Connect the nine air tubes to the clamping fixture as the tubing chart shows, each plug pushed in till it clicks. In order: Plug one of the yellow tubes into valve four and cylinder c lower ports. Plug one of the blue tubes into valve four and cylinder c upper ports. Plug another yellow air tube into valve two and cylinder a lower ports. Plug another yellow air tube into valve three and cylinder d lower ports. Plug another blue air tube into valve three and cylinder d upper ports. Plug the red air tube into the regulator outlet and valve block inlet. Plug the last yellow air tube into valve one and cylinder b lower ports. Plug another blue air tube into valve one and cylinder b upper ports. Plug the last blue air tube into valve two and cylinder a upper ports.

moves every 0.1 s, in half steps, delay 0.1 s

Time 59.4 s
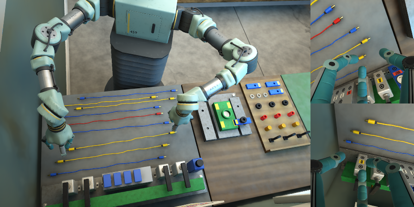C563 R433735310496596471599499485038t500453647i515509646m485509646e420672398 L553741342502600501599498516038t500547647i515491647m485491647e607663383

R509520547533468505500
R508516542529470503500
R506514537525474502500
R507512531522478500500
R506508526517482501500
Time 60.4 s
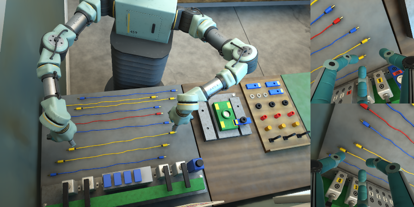C563 R435741323498600499599503516038t500453647i515509646m485509646e426678393 L553741342502600501599498516038t500547647i515491647m485491647e607663383

hold
R507522503 L496522500
R512550503 L491550496
R519586501 L488586493499500497500
R520604500499500502500 L487604490
R517600501 L490600494
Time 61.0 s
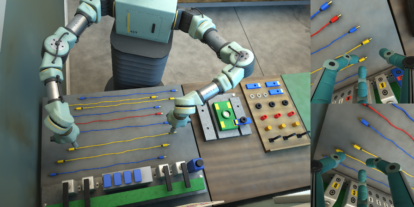C563 R437750322497600500599503517038t500453647i515509646m485509647e426682393 L552750341503600501599497516038t500547647i515491647m485491647e606668380

R510578502 L492578499
R505544504 L497544503
L500518504
R500502506 L500504504500498500500
hold
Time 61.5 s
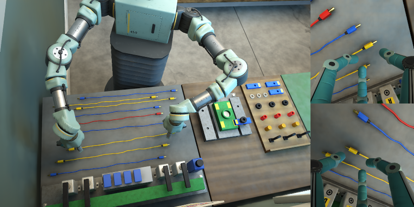C563 R439763322497600499599503517038t500453647i515509646m485509646e428691391 L551763341503600500599497516038t500547647i515491647m485491647e604677377

hold
hold
hold
R499518502 L498520506
R498540499500498500500 L497542507
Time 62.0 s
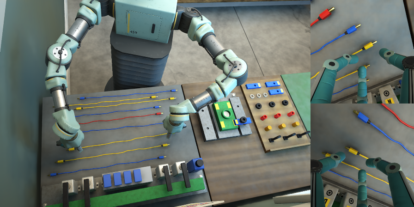C563 R439763322497600499599503517038t500453647i515509646m485509647e427691391 L551764340503600501598496517038t500547647i515491647m485491647e603677377

R498556499500496500500 L494558508
R499554497 L495558507
R500540500 L498546506
R499524502 L498532504
R500510506 L500520504
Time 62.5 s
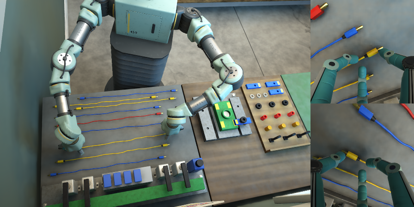C563 R439774321497600500598503518038t500453647i515509646m485509647e430698390 L550775341503600501598496517038t500547647i515491647m485491647e602683375

R500504506 L498510504
L499506502
L499502502
hold
Lt500499500
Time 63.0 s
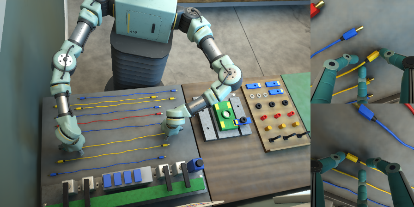C563 R439775321497600499598503518038t500453647i515509646m485509647e431699390 L550777341504600501598496517038t500547647i515491647m485491647e602686375

hold
hold
hold
Lt500499500
R500496506
hold
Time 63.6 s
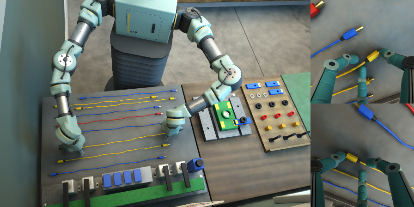C563 R439775321497600499598503518038t500453647i515509646m485509646e431699390 L550777341504600501598496517038t500547647i515491647m485491647e602686375

hold
Lt500498500
hold
hold
Lt500499500
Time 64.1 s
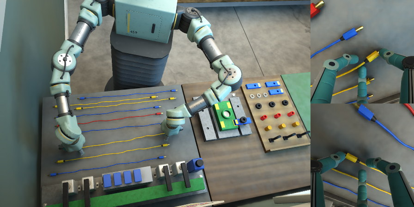C563 R439775321497600499598503518038t500453647i515509646m485509646e430699390 L550777341504600501598496517038t500546647i515491647m485491647e602686375

Lt500501500i493504500m507504500
hold
Lt500502500
Lt500503500
hold
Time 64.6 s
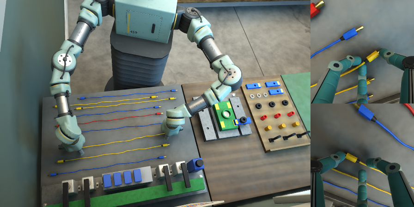C563 R439775321497600499598503518038t500453647i515509646m485509646e430699390 L550777341504600501598496517029t500547647i509495647m491495647e602686375

hold
Lt500500501
Lt500498500
Lt500496500
Lt500495499
Lt500495499
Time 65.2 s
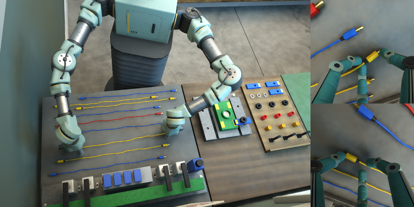C563 R439775321497600499598503518038t500453647i515509646m485509646e430699390 L550777341504600501598496517028t500547647i508495647m492495647e602686375

Lt500496499
Lt500499500
Lt500502501
Lt500506501
Lt500507501
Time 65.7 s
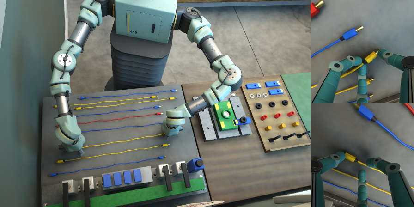C563 R439775321497600499598503518038t500453647i515509646m485509646e430699390 L550777341503600501598496517026t500544646i508495647m492495647e602686375

Lt500507500
R498498504 L499496502500500496500t500501500
R497502503500502500500 L493496501501500481500t500498500
R493508501500504500500 L489496500505500467500t500496500
R495508502 L485494500507500457500e394500469
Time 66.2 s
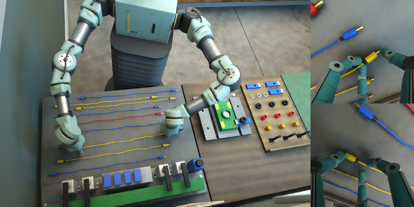C563 R438775321497600500598503518038t500453647i515509646m485509646e431700390 L550777341509600501598491517029t500549647i508495647m492495647e600685374

R495506502 L487494499508500456500e396508474
L491494501505500467500e423508483
Rt500501499
R502498505t500502499
Rt500503499
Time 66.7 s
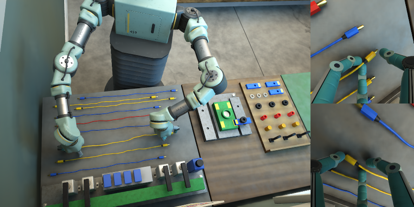C563 R437777320497600500599503517039t500453646i515509646m485509647e432701390 L549776341531595505593468516028t500547647i508495647m492495647e583684370

Rt500503500
Rt500502501
Rt500500502
Rt500498502
Rt500496501i498499500m502499500
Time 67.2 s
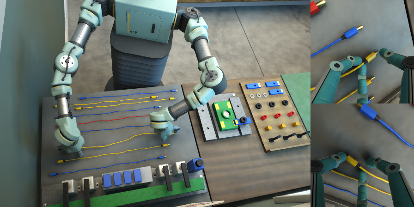C563 R438777320497600500599503516037t500455647i515509646m485509647e432701390 L549776341532595505593468516028t500547647i508495647m492495647e583684369

Rt500495500i494496500m506496500
Rt500495499
Rt500497498
Rt500500498
Rt500502499i499500500
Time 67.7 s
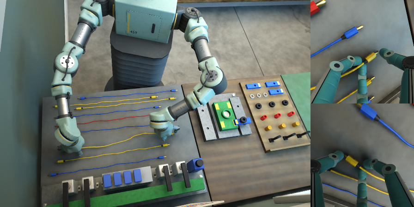C563 R438777320497600500599503517032t500450646i509505647m491505647e432701390 L549776341532595505593468516028t500547647i508495647m492495647e583684369

Rt500503500
hold
Rt500502501
hold
hold
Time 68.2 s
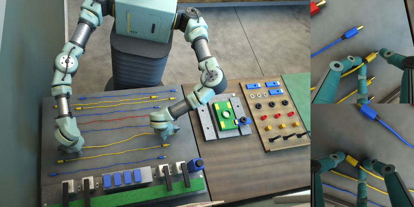C563 R438777320497600500599503517029t500452646i509505647m491505647e432701390 L549776341532595505593468516028t500547647i508495647m492495647e583684369

Rt500502501
R502496505498500504500
R504496506497500518500t500503500
R508496508495500533500
R510494506492500544500t500501499e535480489
R508494506492500544500t500499500e544480488
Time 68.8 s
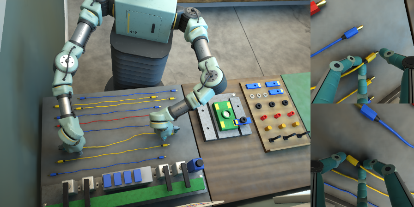C563 R438777320489599498598511516028t500455647i509505647m491505647e433700389 L549776341532595505593468516028t500547647i508495647m492495647e583684369

R507494505493500532500t500498500
Rt500498500
hold
L498498504
hold
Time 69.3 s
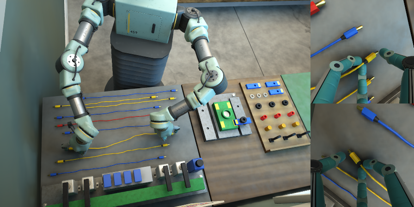C563 R438776320469595495594532516029t500453647i509505647m491505647e437696388 L549776341531595505593468516028t500547647i508495647m492495647e583684369

hold
hold
R504496506498500516500t500504500i496498500m504498500 L499496502502500484500t500496500i496502500m504502500e464518494
R508496506495500533500t500505500i495497500e541518491 L497496501505500467500t500495500i496503500m505503500e431530489
R513496505492500544500m505498500e555528488 L493496501508500456500t500495500i495503500
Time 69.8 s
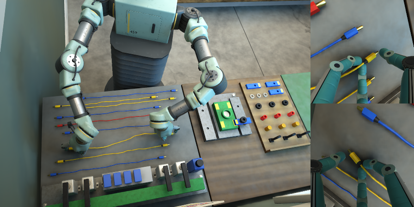C563 R438776321467594495593533515028t500454647i509505647m491504647e438696388 L549776341533594506593466516027t500546647i508495647m492495647e582685369

R513494505493500549500t500505500i494497499m506497499e560536490 L491494501508500454500t500495500i494503499m507503499e395540491
R511492505492500546500t500505500i493497499m507497499e560540490 L488492502508500454500t500495500i492503499m507503499e399548497
R511490505493500543500t500505500i492497498m508497498e558540496 L490492502507500457500t500495500i493503498m507503498e411550500
R508490506494500530500t500505500i495499498m505500498e543532496 L492492503503500471500t500494500i495501498m505501498e438542502
R504490506t500505500 L497492503t500494500e467526501
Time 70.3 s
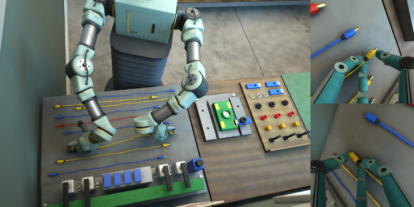C563 R440775321439579490578562513021t500462647i508502650m492502649e448701386 L548775341561579511578438513019t500538647i507498650m493498650e563692368

Rt500505500 L499492502t500494500i495500497m505500497e489520500
Rt500505500 Lt500494499
Rt500505500m505500498 Lt500494500
Rt500505500 Lt500494500
Rt500505500 Lt500495500
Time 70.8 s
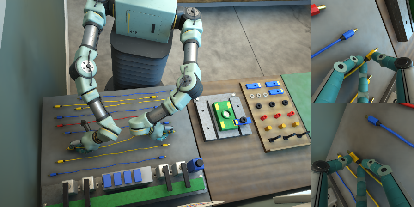C563 R440774321434574489573567512016t500469647i508502649m492502649e450702386 L548774341566574511573433513013t500529646i507498649m493498649e560694368

Rt500505500 Lt500494500
Rt500505500 Lt500494500
Rt500505500 Lt500495500
Rt500505500 Lt500499499i494502497m507501497
Rt500505500 Lt500494497i487506493m513506493
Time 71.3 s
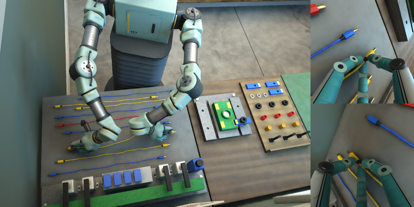C563 R440774321434574489573567512011t500477647i508502649m492502649e450702386 L548774341566574511573433513008t500521647i507498649m493498649e560695368

R501490503t500506500 L500490504
R503482503t500506500 L498482504
R505468504500500494500t500506500 L497468503498500504500i487504493m514504493e511490500
R504456506503500488500t500506500 L496458500498500510500i488503494m513503494e524482499
R504446506503500482500t500502499i493498497m507499497 L496448500497500518500e538470498
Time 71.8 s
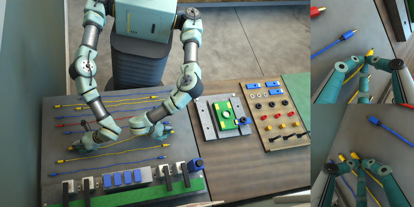C563 R441772321434575489573567512005t500485647i508503649m492502649e449700386 L548772341565575511574434513003t500517645i506501648m494501648e561693368

R505446504504500480500t500505498i487494494m512495495 L495446502496500520500m512503494
R504462506502500484500t500505497i485493492m514494493 L497460503498500516500
R502476505
hold
Rt500505498m514496493
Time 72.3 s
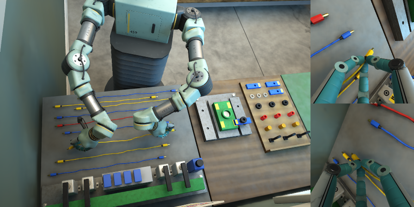C563 R442764321443582491581558513002t500489646i508501649m493500649e444693386 L546764341557582510581442514003t500517645i506501648m494501648e568686368

Ri483494491m515495492
Rt500506497i482493490m516494491
Rt500507497i481492489m518493490
Rt500508496i480492488m519493489
Rt500508496i479491487m520492488 L503498503
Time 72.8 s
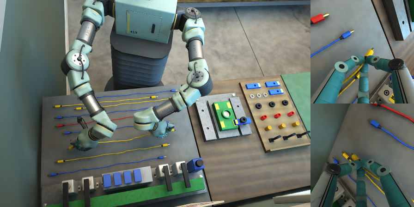C563 R442764321443582491581557513001t500489646i508501649m493500649e443693386 L546764341557582510581443514003t500517645i506501648m494501648e568686368

Rt500509495i478490486m521492487
Rt500510495i477490485m522491486
Rt500510494i476489484m523491485
hold
hold
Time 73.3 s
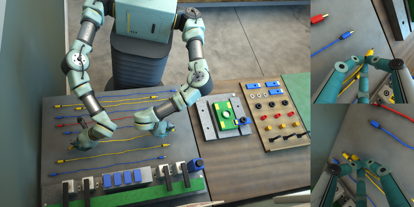C563 R442764321443582491581557513001t500490645i508501649m493500649e443693386 L547764341557582510581443514003t500517645i506501648m494501648e569686368

hold
Rt500510495
hold
hold
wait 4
R497492503501492498500 L499492502499508502500
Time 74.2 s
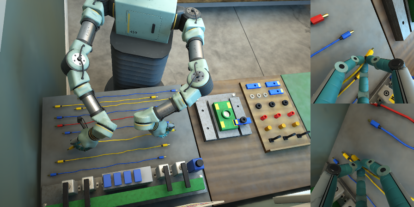C563 R442764321443582491581557513000t500491645i508501649m493500649e443693386 L547764341557582510581443514003t500517645i506501648m494501648e569686368

R494486504502484496500 L498486504500518504500
R490480502502472496500 L489480500500530504500
R490476504502464494500 L477476497500540506500
R486478503500460496500 L459478494498544506500
R481482503500460496500 L448480489498546506500
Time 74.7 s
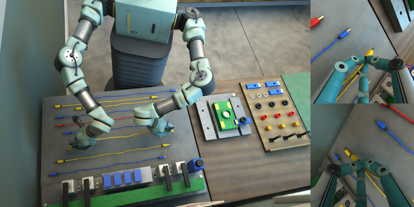C563 R440761321447583483579555527000t500491645i508501649m493500649e437690388 L545762340555584500584445500003t500517645i506501648m494501648e571685368

R481488503499458497500 L433486485497546503500
R480490500497458497500 L422492478497546503500
R479494498496458500500 L413496475495546502500
R479498498493458501500 L406500472493546501500
R480502496492458503500 L400502469489548500500
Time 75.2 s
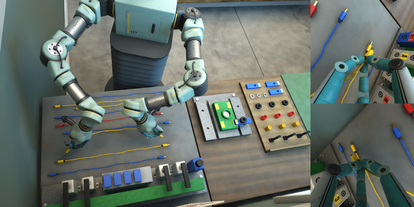C563 R436760320456584467568555548000t500491645i508501649m493500649e423688393 L529760335550585481580447473003t500517645i506501648m494501648e565686368

R478504495490460502500 L396504468488546497500
R479508493490460504500 L394508464488546497500
R480510492487460505500 L394510462486544496500
R482512490486460507500 L397512461484544496500
R484512487484460506500 L400514460483544495500
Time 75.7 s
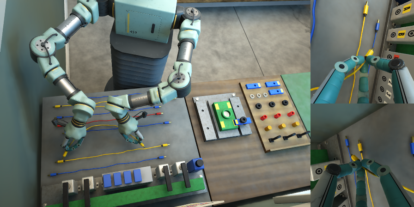C563 R432761318466579450550561562000t500491645i508501649m493500649e412691399 L507762326542581459567442453003t500517645i506501648m494501648e550694370

R486514486484462508500 L405516458483544495500
R489516485482462508500 L412518457481544494500
R492518482481464509500 L420518458479544493500
R493518480481464509500 L429520457477542493500
R500518478478464510500 L437518459475542492500
